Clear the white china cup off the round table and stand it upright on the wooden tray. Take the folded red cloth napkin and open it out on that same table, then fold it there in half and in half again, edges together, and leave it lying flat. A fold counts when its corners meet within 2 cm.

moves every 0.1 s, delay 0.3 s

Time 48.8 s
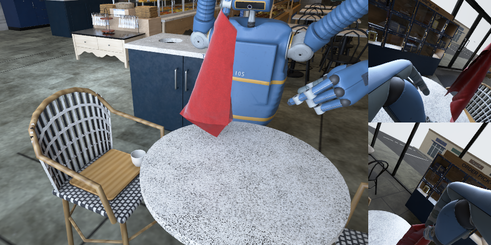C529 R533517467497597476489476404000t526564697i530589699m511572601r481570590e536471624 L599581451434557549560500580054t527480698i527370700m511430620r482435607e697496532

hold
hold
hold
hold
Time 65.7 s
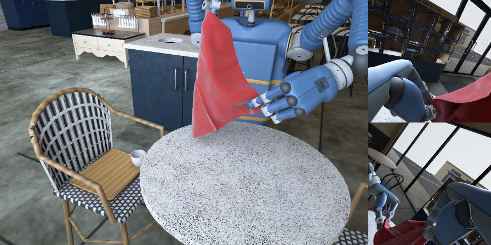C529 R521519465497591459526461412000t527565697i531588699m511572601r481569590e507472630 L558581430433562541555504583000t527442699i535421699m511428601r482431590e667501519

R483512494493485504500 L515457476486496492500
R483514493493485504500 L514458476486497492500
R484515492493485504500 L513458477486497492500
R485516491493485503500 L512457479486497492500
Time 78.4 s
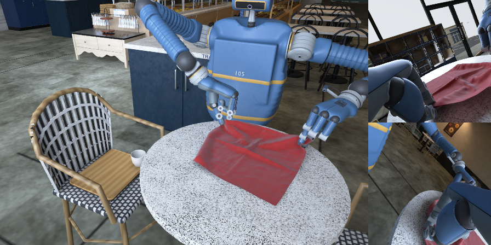C529 R549635510514598483598484487000t525563698i530587700m511572601r481569590e456528601 L620633464455587482564546562000t525442699i535421699m511428601r482431590e762588557

R485433503497505484500t503520493i503482493 L490428506506497497500
R485429505497505483500t503522492i503480492 L491424508506497497500
R486428508498505483500t504524491i504478491 L492423510505497496500
R487428510498505483500t504525491i504476491 L493422512505496496500
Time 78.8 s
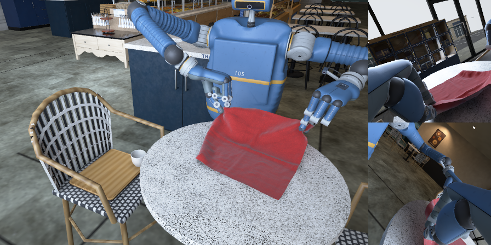C529 R546618510530593478592466482000t525564698i530587700m511572601r481569590e444534612 L618616464458590485562540567000t525442699i535421699m511428601r482431590e760582553

R489429513497505483500 L495423515505496496500
R492429515497505483500 L497423518506496497500
R493430518497505483500i504477491 L498424520506497497500e486455487
R495430521497505483500 L500424522506497497500e484457487
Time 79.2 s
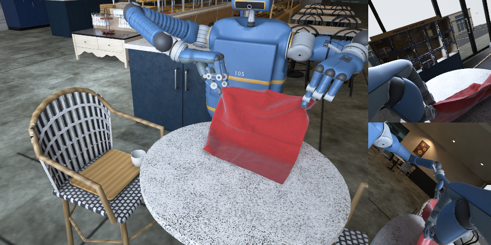C529 R542596512544586473584450478000t525564698i530587700m511572601r481569590e436536624 L616592467462592489561534572000t525442699i535421699m511428601r482431590e757570547

R497431523497504483500 L501425524506497496500e483458487
R498434523497504483500 L501429525506497496500
R499439523497504483500 L501433525506497496500
R499447521497505483500 L501441522506497497500e481463490
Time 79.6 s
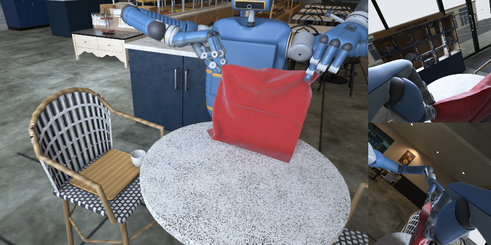C529 R541574516556576467572435475000t525564698i530587700m511572601r481569590e431539636 L616569473465594493558527577000t525442699i535421699m511428601r482431590e753557543

R499455518497505483500 L501450518506496497500e482467491
R499467515497505483500 L501462514506496497500e483472491
R499477511497504483500 L500473510506497496500
R499486507 L499483506504498497500
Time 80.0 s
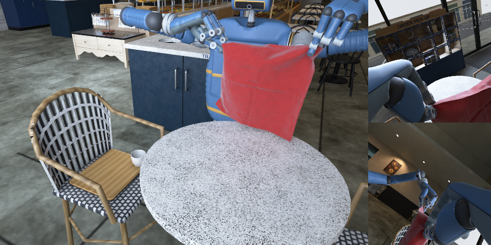C529 R541554523566564461559423474000t525564698i530587700m511572601r481569590e427542646 L617549481469595498556520580000t525442699i535421699m511428601r482431590e748545541

R499493504498501492500
Rt503523492i503479492
Rt503521493i503482493
Rt502514495i502488496m500500499r500501499
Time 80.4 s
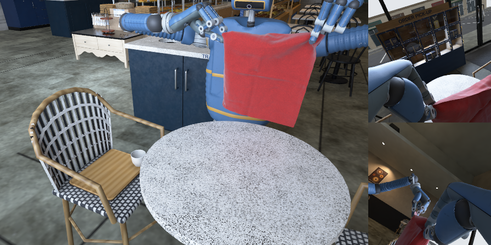C529 R541547525573552456545415474000t525564698i530587700m511572601r481569590e423551652 L618541484472596502554514583000t525442699i535421699m511428601r482431590e744537539

Rt502513496i502490497
hold
hold
Rr500499501
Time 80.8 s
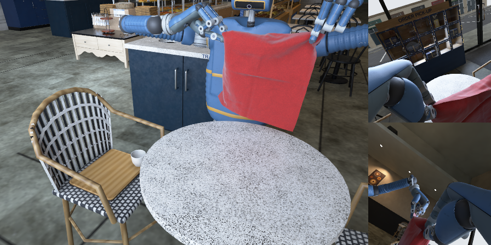C529 R541546525574550456543414475000t525563698i530587700m511572601r481569589e423554652 L618541484472596502554513583000t525442699i535421699m511428601r482431590e744536539

Rm500500501
L500498502
hold
hold
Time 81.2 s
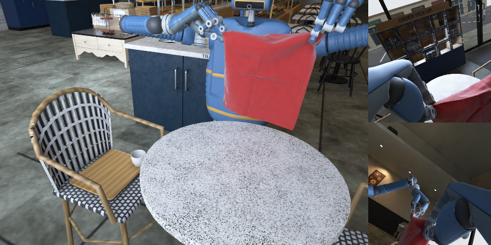C529 R541546525574550456543413475000t525563699i531587700m511572600r481569590e423554652 L618541484472596502554513583000t525442699i535421699m511428601r482431590e744536539

hold
hold
hold
hold
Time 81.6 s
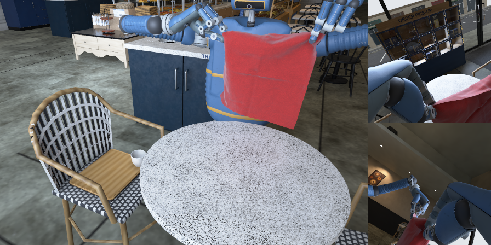C529 R541546525574550456543413475000t525563699i531587700m511572601r481569590e423554651 L618541484472596502554513583000t525442699i535421699m511428601r482431590e744536539

hold
hold
hold
hold
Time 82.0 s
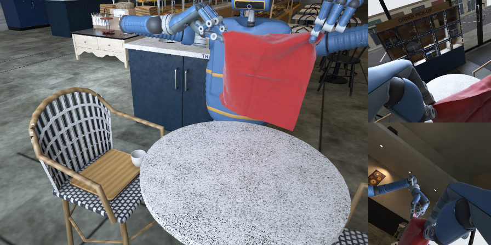C529 R541546525574550456543413475000t525563699i531587700m511572601r481569590e423554651 L618541484472596502554513583000t525442699i535421699m511428601r482431590e744536539

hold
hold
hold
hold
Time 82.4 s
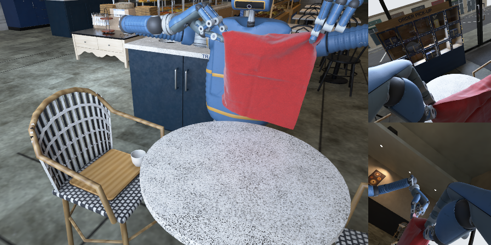C529 R541546525574550456543413475000t525563699i531587700m511572601r481569590e423554651 L618541484472596502554513583000t525442699i535421699m511428601r482431590e744536539

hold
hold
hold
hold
